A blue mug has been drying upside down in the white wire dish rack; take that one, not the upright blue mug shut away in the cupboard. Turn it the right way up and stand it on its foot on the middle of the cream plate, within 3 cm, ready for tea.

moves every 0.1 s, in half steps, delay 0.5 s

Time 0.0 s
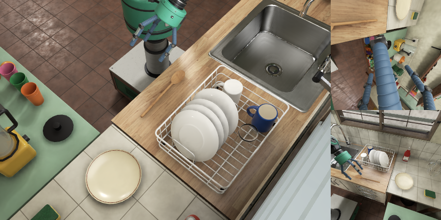C560 R474711445442573464512464407128e487568559

hold
R521500493499498497500
R555500480499494493500
R586500467499490488500
R603502460497484483500
R610504459497480479500
R614504459498478477500
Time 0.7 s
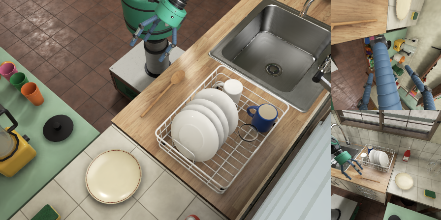C560 R475711445442573464512464407128e487568559

R615502457496478476500
R615502457496478476476
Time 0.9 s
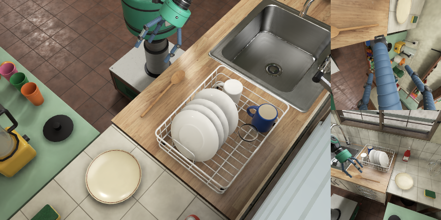C560 R482710443445575462514464408128e488568558

R614502459496478476500
R614502456496478476500
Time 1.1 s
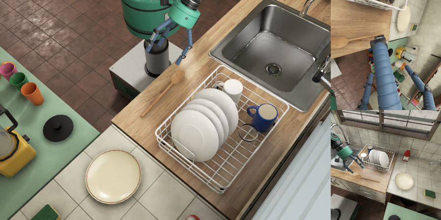C560 R492711439452577459517462409128e490568556

R613502458495478475500
R614502459495476475500
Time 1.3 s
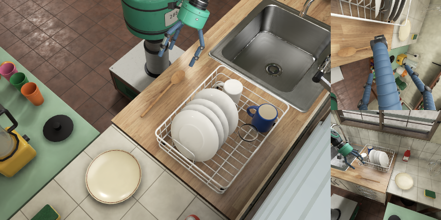C560 R504711434461580455520460411128e491568555

R614502459495476475500
R615506457495478475500
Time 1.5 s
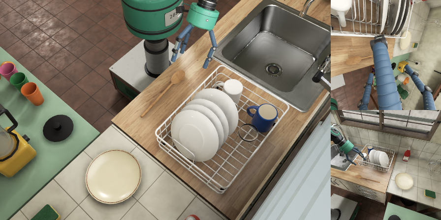C560 R516711430471582452523457413128e493569554

R615508457495478475500
R614512460494476477500
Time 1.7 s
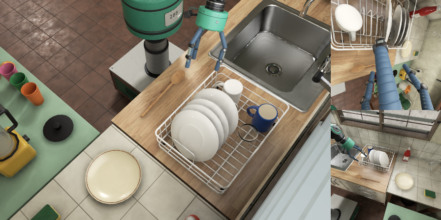C560 R527712426480584449526454415106e495569552

R612518460494478477500
R609524460494480477500
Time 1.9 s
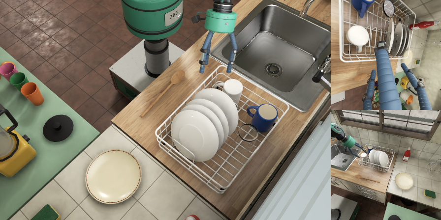C560 R542712420494584446529450419104e498570548

R598530464494484481500
R577540471496490489500
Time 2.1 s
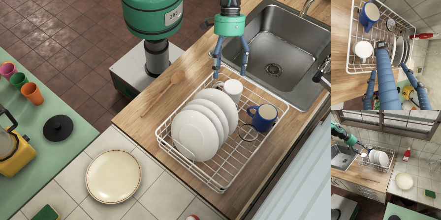C560 R554713416505583444531446422104e501572544

R551532483496494494500
R524520492
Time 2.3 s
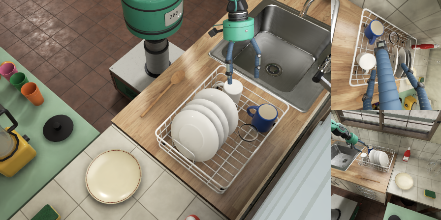C560 R562714413512582444532443424104e502573542

hold
hold
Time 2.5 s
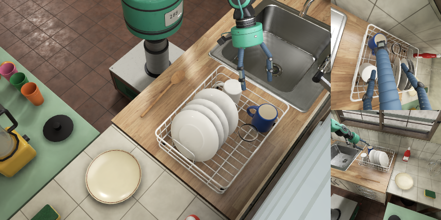C560 R573717409522580443533440427104e506575536

hold
hold
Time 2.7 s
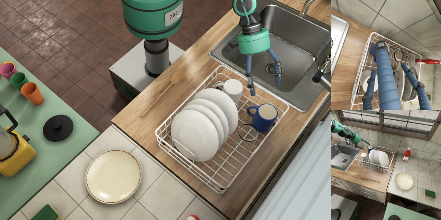C560 R582722406525578443533438429104e512580530

R497498501
hold
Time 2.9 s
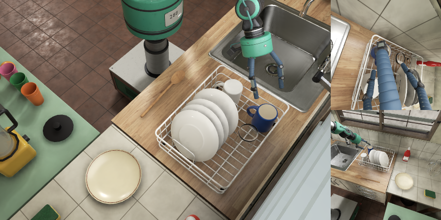C560 R582722406526578443533437430104e512581530

R497498501
R498498499
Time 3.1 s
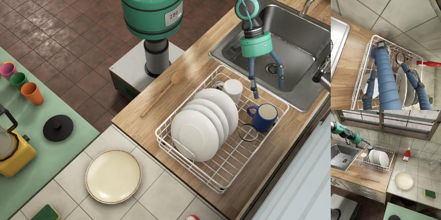C560 R582722406526578443533437430104e512581530

hold
hold
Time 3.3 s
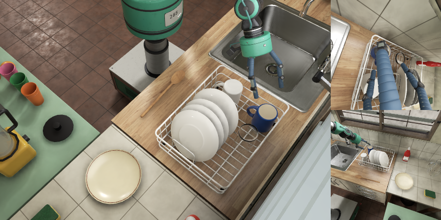C560 R582722406526578443533437430104e511581530

R512522481505502503500
R521544463511504505500e536526442
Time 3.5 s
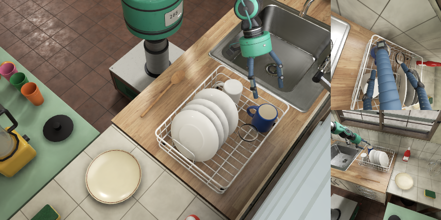C560 R582722406527578443533437430104e511581530

R524574456515506505500
R515584470513506504500
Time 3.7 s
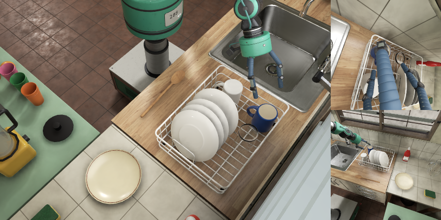C560 R582722406526578443533437430104e511581530

R506588483
R504590493
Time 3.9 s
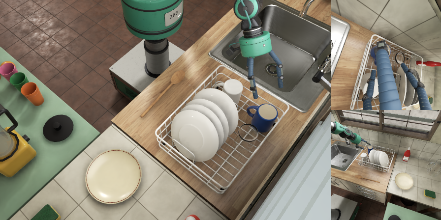C560 R582722406526578443533437430104e511581530

R499570502500500500500
R499550502
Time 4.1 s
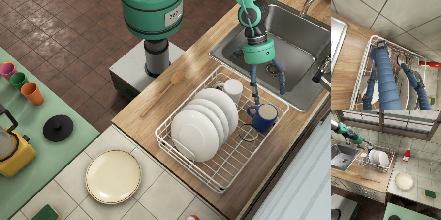C560 R584728401523581447533442426104e515583524

R500530500
hold
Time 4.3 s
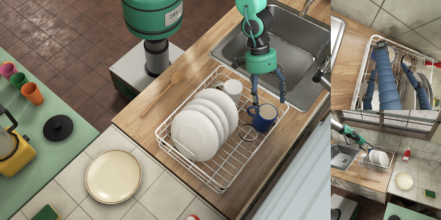C560 R586737398521584450532446423104e519587517

hold
R500500500500500500460
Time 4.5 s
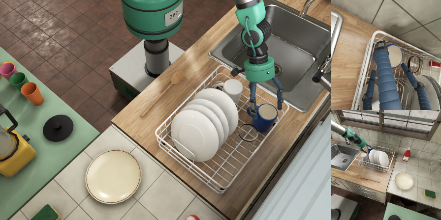C560 R586746398521584450532446422104e522593513

R500500500500500500460
R500498500500500500460
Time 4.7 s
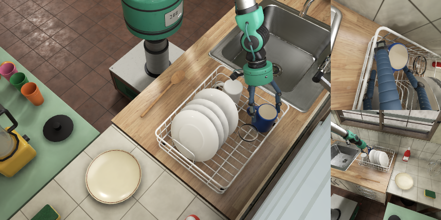C560 R586751398521584450532446422104e524597510

hold
hold
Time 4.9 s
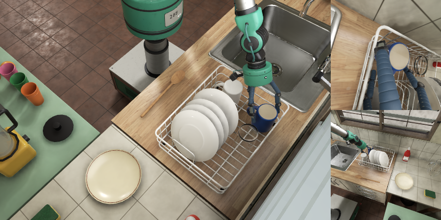C560 R586751398521584450532446422104e523597510

R498500499500500500464
hold
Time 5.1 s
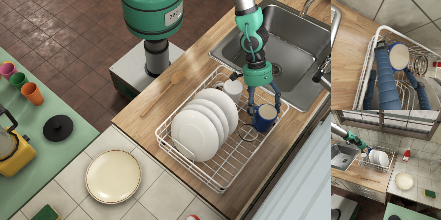C560 R586751398521584450532446422104e523597510

hold
hold
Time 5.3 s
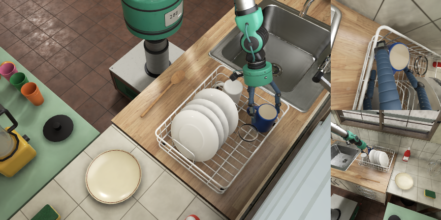C560 R586751398521584450532446422103e524597510

hold
hold
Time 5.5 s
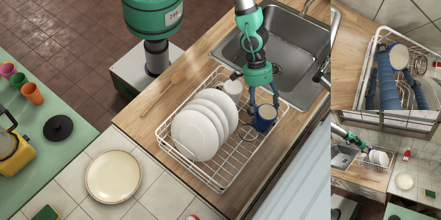C560 R586751398521584450532446422089e523597511

hold
hold
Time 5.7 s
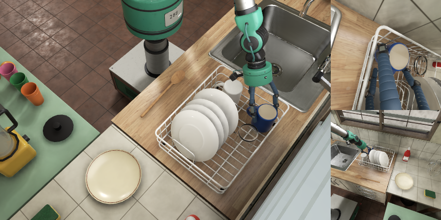C560 R586751398521584450532446422089e523597511

hold
hold
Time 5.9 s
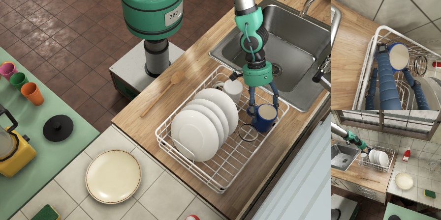C560 R586751398521584450532446422089e523597511

hold
hold
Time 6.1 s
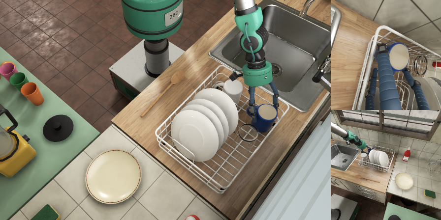C560 R586751398521584450532446422089e523597511

hold
hold
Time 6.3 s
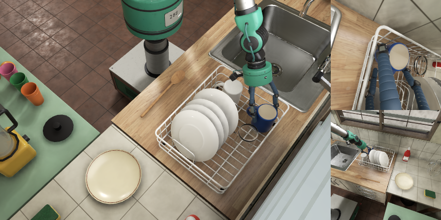C560 R586751398521584450532446422089e523597511

hold
hold
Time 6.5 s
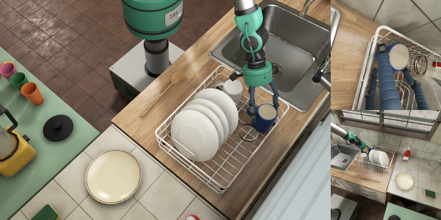C560 R586751398521584450532446422089e523597511

hold
hold
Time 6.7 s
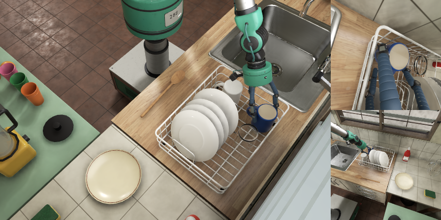C560 R586751398521584450532446422089e523597511

hold
hold
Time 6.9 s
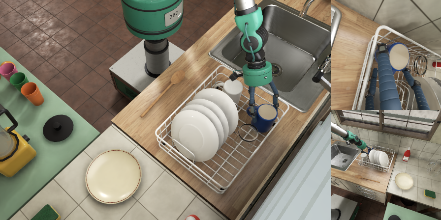C560 R586751398521584450532446422089e523597511

hold
hold
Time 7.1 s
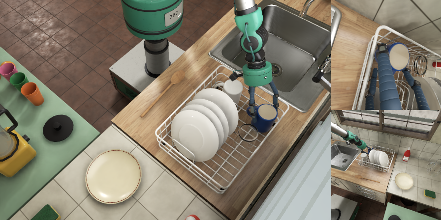C560 R586751398521584450532446422089e523597511

hold
hold
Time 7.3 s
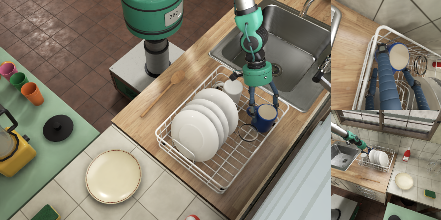C560 R586751398521584450532446422089e523597511

hold
hold
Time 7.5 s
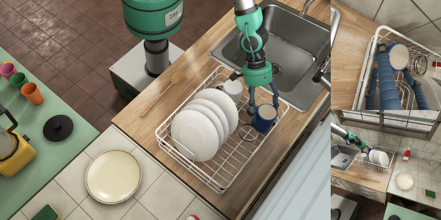C560 R586751398521584450532446422089e523597511

hold
hold
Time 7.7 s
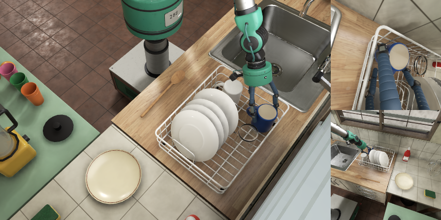C560 R586751398521584450532446422089e523597511

hold
hold
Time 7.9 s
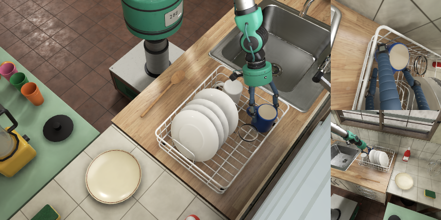C560 R586751398521584450532446422089e523597511

hold
hold
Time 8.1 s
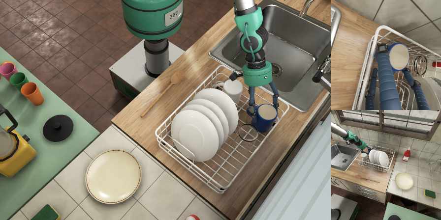C560 R586751398521584450532446422089e523597511

hold
hold
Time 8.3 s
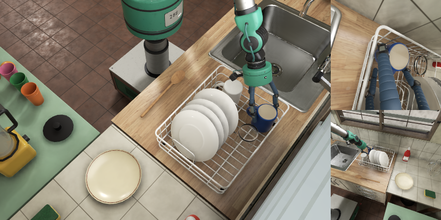C560 R586751398521584450532446422089e523597511

hold
hold
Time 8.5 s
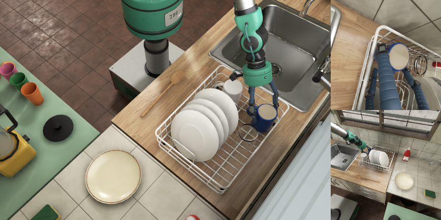C560 R586751398521584450532446422089e523597511

hold
hold
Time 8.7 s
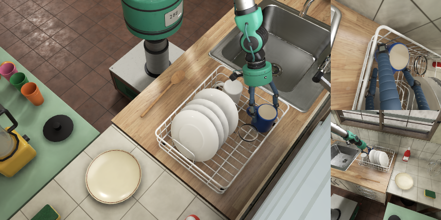C560 R586751398521584450532446422089e523597511

hold
hold
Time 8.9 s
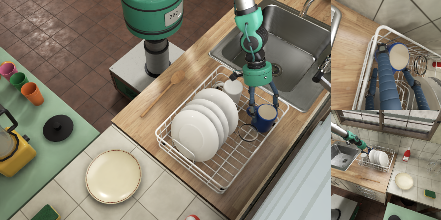C560 R586751398521584450532446422089e523597511

hold
hold
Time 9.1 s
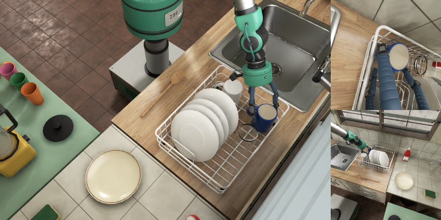C560 R586751398521584450532446422089e523597511

hold
hold
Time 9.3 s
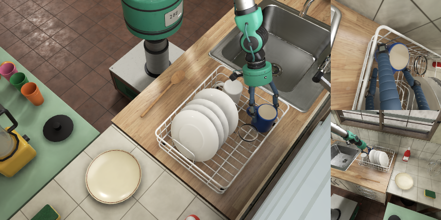C560 R586751398521584450532446422089e523597511

hold
hold
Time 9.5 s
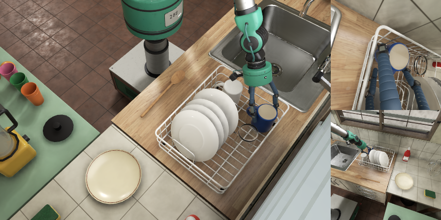C560 R586751398521584450532446422089e523597511

hold
hold
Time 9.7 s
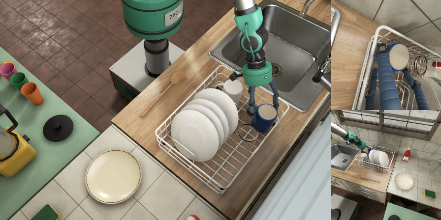C560 R586751398521584450532446422089e523597511

hold
hold
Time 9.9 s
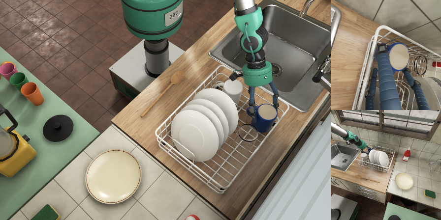C560 R586751398521584450532446422089e523597511

hold
hold
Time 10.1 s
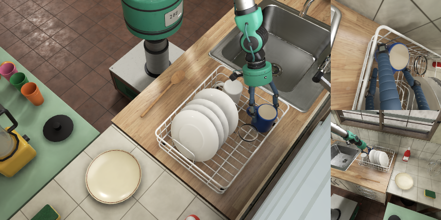C560 R586751398521584450532446422089e523597511

hold
hold
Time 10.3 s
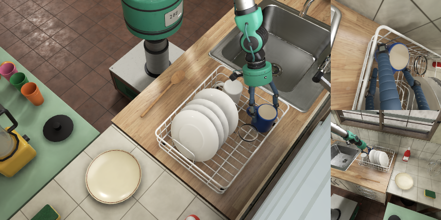C560 R586751398521584450532446422089e523597511

hold
hold
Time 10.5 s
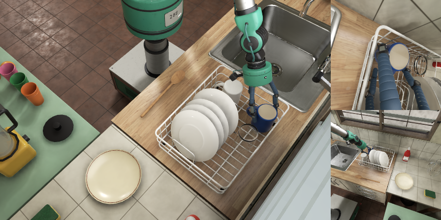C560 R586751398521584450532446422089e523597511

hold
hold
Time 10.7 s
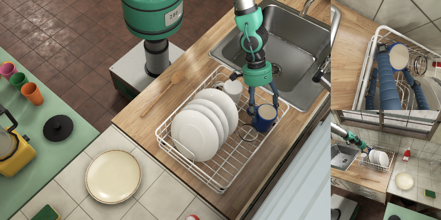C560 R586751398521584450532446422089e523597511

hold
hold
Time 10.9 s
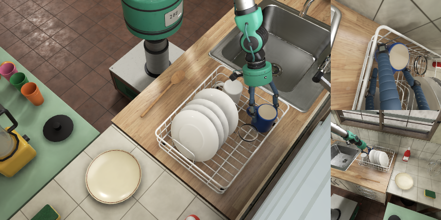C560 R586751398521584450532446422089e523597511

hold
hold
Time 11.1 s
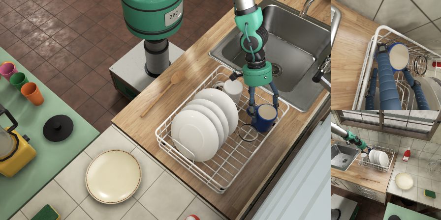C560 R586751398521584450532446422089e523597511

R502478501
R502450501
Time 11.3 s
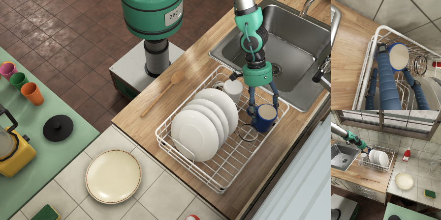C560 R586751398521584450532446422089e523597511

R500414500
R500396500
